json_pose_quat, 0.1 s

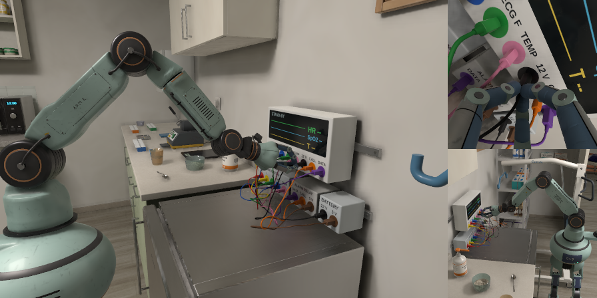R -115 -736 211, -2 -93 -36, -86 -17 48, 2, tips 0 -11 147, 5 3 144, -10 5 147. Base. Camera -850 -195 483, 90 -36 -24, -37 -93 0
{"arm": {"position": [-0.115, -0.736, 0.211], "rotation": [0.495, 0.713, -0.413, 0.276], "gripper": 0.002, "thumb": [0.000, -0.011, 0.147], "index": [0.005, 0.003, 0.144], "middle": [-0.010, 0.005, 0.147]}, "base": [0.000, 0.000, 0.000]}

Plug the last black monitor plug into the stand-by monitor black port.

{"arm": {"position": [-0.116, -0.736, 0.211], "rotation": [0.496, 0.713, -0.412, 0.277], "gripper": 0.021, "thumb": [0.000, -0.021, 0.146], "index": [0.018, 0.010, 0.146], "middle": [-0.018, 0.010, 0.146]}}
